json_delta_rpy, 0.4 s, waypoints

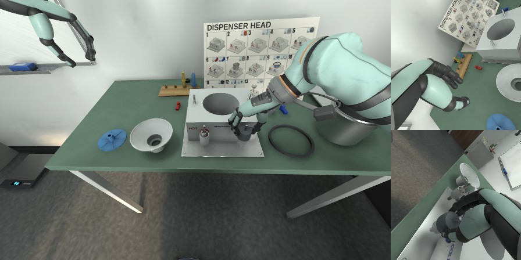R 520 -64 104, 0 0 -100, -3 100 0, 28, tips 11 17 105, 20 58 106, 5 58 105. L 529 312 286, 0 0 -100, -91 42 0, 26, tips 12 -20 104, 21 -58 106, 5 -58 106. Base. Camera 257 15 393, 65 14 -75, 15 -99 -5

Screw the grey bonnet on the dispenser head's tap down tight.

{"right": {"position": {"x": 0.6, "y": 0.0, "z": -0.3}, "rotation": {"roll": -0.4, "pitch": 0.1, "yaw": -34.9}, "grip": 0.13, "thumb": {"thumb_x": 4.2, "thumb_y": 24.0, "thumb_z": -6.7}, "index": {"index_x": -2.0, "index_y": -13.0, "index_z": -3.1}, "middle": {"middle_x": -0.3, "middle_y": -11.3, "middle_z": -4.0}}, "left": {"position": {"x": 0.4, "y": 0.2, "z": -0.3}, "rotation": {"roll": 0.0, "pitch": 0.2, "yaw": 0.0}, "thumb": {"thumb_x": 0.0, "thumb_y": 0.1, "thumb_z": 0.0}, "index": {"index_x": 0.0, "index_y": 0.2, "index_z": 0.0}}, "base": {"forward": -0.5, "left": -0.3, "turn_left": 0.0}}
